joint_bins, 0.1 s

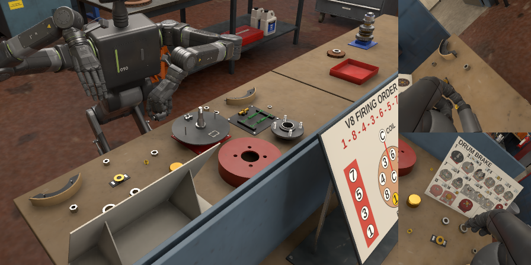R joints 130 64 -82 120 91 -96 57, 417 -261 1112, -1 0 -100, 100 -3 -1, 96, tips 15 -12 123, 21 106 124, 4 106 125, -13 107 122, -28 104 102. L joints 97 22 -79 97 100 -65 -14, 442 -60 949, 0 0 -100, -3 100 0, 35, tips 15 -12 124, 15 -80 125, 6 -44 63, -10 -41 57, -22 -40 52. Torso joints 210. Base. Camera 1436 -537 1639, -68 44 -58, 56 83 -3

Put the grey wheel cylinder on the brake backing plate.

128 128 128 128 128 128 128 255 128 128 128 128 128 128 128 128 128 128 128 128 128 128 128 130 132 132 121 134 121 120 54 128 128 128 128 128 128 128 128 128 128 128 128 128 128 128 128 128 128 128
